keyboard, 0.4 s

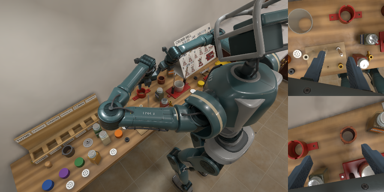R 97 733 850, -25 91 34, 80 0 60, 95. L -26 656 638, -10 96 25, 94 2 33, 42. Base. Camera 905, -3 76 65, 100 4 0

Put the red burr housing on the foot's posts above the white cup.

R> a73 f46 s41 L> a77 f1 s52 k3 e4 l1
